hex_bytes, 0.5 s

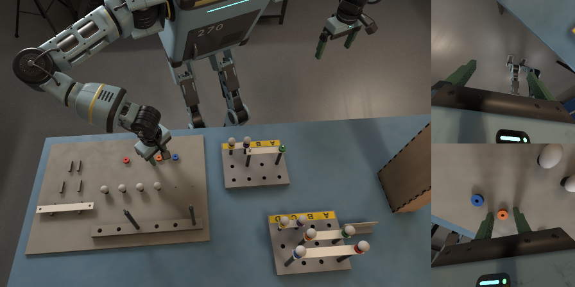R -194 900 503, 1 100 1, -64 1 -77, 42. L 396 694 802, 0 100 0, -90 0 -44, 110. Base. Camera 923, 0 85 53, 100 0 0

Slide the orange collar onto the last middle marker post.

8007FF804800800800FFB800800800800800800000800800800
